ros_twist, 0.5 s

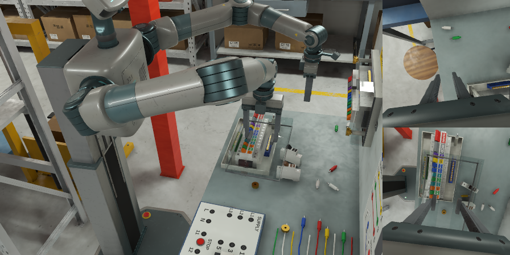R 545 25 154, -1 -1 -100, 100 -10 -1, 89. L 704 367 111, -1 0 -100, -10 -100 0, 39. Base. Camera 624 -989 977, -25 76 -61, 97 24 -9

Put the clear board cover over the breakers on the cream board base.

right_twist: {linear: {x: -0.066, y: 0.191, z: -0.033}, angular: {x: 0.01, y: 0.00, z: 0.01}}
right_gripper: {position: 0.075}
left_twist: {linear: {x: -0.001, y: 0.001, z: 0.001}, angular: {x: 0.00, y: 0.00, z: 0.00}}
left_gripper: {position: 0.039}
cmd_vel: {linear: {x: 0.000, y: 0.000}, angular: {z: 0.000}}
